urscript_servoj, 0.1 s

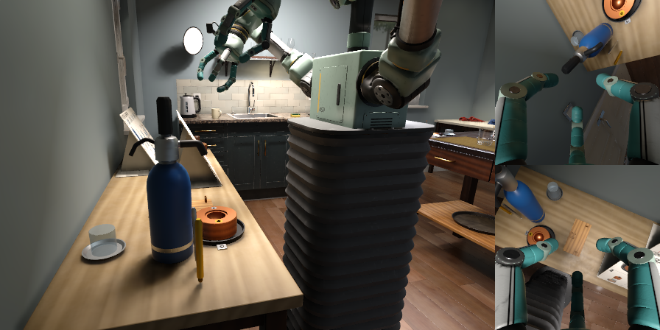R joints 138 34 -106 126 -108 79 -13, 457 -88 400, 55 17 -82, -5 -97 -23, 60, tips 0 -38 146, 33 19 147, -33 19 147. L joints 143 45 -102 120 -109 99 -139, 456 190 469, 57 -4 -82, -82 2 -57, 59, tips 0 38 147, 33 -19 146, -32 -19 146. Torso joints 434. Base. Camera 587 851 391, -24 -93 -26, -97 25 1
servoj([2.4051, 0.5953, -1.8582, 2.1927, -1.8785, 1.3799, -0.2311]) # right
rq_move(148) # right
set_thumb([0.000, -0.038, 0.146]) # right
set_index([0.033, 0.019, 0.147]) # right
set_middle([-0.033, 0.019, 0.147]) # right
servoj([2.4914, 0.7868, -1.7762, 2.0861, -1.8938, 1.7322, -2.4252]) # left
rq_move(149) # left
set_thumb([0.000, 0.038, 0.147]) # left
set_index([0.033, -0.019, 0.146]) # left
set_middle([-0.032, -0.019, 0.146]) # left
set_torso([0.434])
set_base([0.000, 0.000, 0.0000])

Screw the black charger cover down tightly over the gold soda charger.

halt
